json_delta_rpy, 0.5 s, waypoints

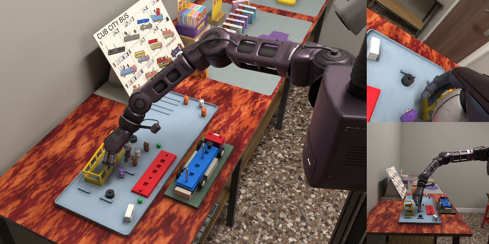R 602 -166 68, 0 1 -100, 70 72 1, 30, tips 12 18 104, 20 61 105, 5 61 105, -8 34 56, -18 33 50. Base. Camera 332 675 987, 7 -75 -66, -100 -10 0

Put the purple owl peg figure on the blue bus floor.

{"arm": {"position": {"x": -0.5, "y": -1.7, "z": -39.6}, "rotation": {"roll": -0.8, "pitch": -0.3, "yaw": -1.0}, "thumb": {"thumb_x": 0.2, "thumb_y": 0.0, "thumb_z": 0.1}, "index": {"index_x": 0.1, "index_y": 0.5, "index_z": -0.1}, "middle": {"middle_x": 0.0, "middle_y": 0.2, "middle_z": 0.0}, "ring": {"ring_x": -0.3, "ring_y": 0.1, "ring_z": 0.1}, "little": {"little_x": 0.2, "little_y": 0.0, "little_z": 0.3}}, "base": {"forward": -0.1, "left": 0.1, "turn_left": 0.0}}
